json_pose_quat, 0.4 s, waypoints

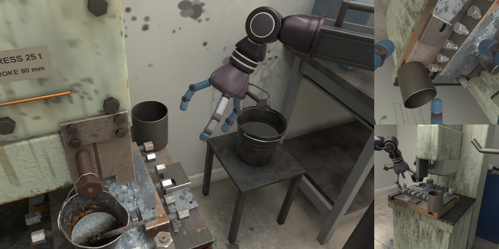R 87 -733 173, 33 -33 -88, 63 -62 47, 113, tips 0 -64 147, 55 32 147, -56 32 146. Camera 646 -564 636, -73 -28 -63, -39 92 4
{"arm": {"position": [0.087, -0.733, 0.173], "rotation": [0.225, 0.895, 0.374, 0.093], "gripper": 0.113, "thumb": [0.000, -0.064, 0.147], "index": [0.055, 0.032, 0.147], "middle": [-0.056, 0.032, 0.146]}}

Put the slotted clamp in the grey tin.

{"arm": {"position": [0.086, -0.734, 0.073], "rotation": [0.218, 0.896, 0.375, 0.090], "thumb": [0.000, -0.065, 0.147], "index": [0.056, 0.032, 0.147], "middle": [-0.056, 0.032, 0.147]}}
